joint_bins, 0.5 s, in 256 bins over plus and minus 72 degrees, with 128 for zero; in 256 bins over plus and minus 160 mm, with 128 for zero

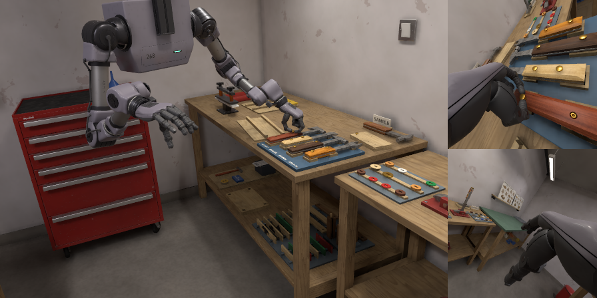R joints -5 12 136 18 -59 3, 494 -250 276, 53 18 -83, 82 13 56, 96, tips 15 -12 123, 26 105 124, 5 106 125, -16 106 122, -40 102 103. L joints -35 42 114 3 -50 58, 325 464 44, 0 -1 -100, -90 -43 0, 4, tips 15 -32 108, 22 -58 110, 5 -45 62, -12 -42 56, -28 -40 51. Torso joints 600. Base. Camera 1311 -785 606, -71 60 -36, 67 74 -8

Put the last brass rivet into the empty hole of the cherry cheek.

128 128 128 128 128 128 255 128 128 128 128 128 128 128 128 128 128 128 128 128 128 128 128 128 128 128 128 128 29 128 130 128 129 122 128 128 129 135 128 129 134 128 129 133 128 128 128 128
